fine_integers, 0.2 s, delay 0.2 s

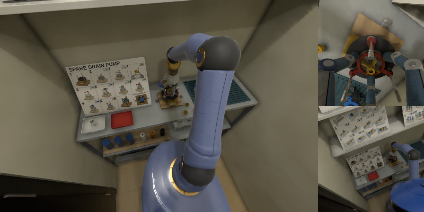R 528 -32 86, 0 0 -100, 100 4 0, 55, tips 0 -35 148, 31 18 147, -31 18 147. Base. Head -11 55. Camera 11 138 675, 57 -11 -81, -18 -98 0
52764,-3208,8571,-21738,-22676,-20,5528,0,-3550,14751,3096,1817,14722,-3067,1793,14717,0,0,0,-1847,9527

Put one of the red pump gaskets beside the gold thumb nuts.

52795,-3202,9927,-21740,-22677,-22,5234,0,-3567,14655,2894,1705,14577,-2869,1592,14614,6,-16,-1,-1848,9525
